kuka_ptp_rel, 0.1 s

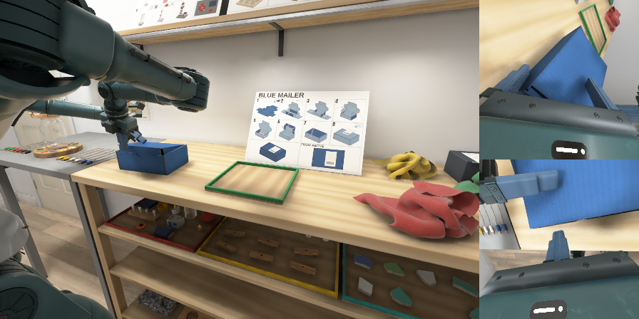R joints 71 7 -87 97 60 -77 87, 414 106 104, 21 27 -94, 8 -96 -26, 0. L joints 62 41 -81 68 132 -55 -44, 544 132 73, 6 -82 -57, -72 -43 55, 110. Torso joints 436. Base. Camera -132 -590 321, 86 39 -34, 40 -91 -3

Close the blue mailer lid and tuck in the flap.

R: PTP_REL {A1 0.16, A2 0.24, A3 0.22, A4 1.88, A5 -0.03, A6 -1.02, A7 1.34}
L: PTP_REL {A1 -0.59, A2 -0.58, A3 0.23, A4 -1.12, A5 0.04, A6 -0.16, A7 -0.83}
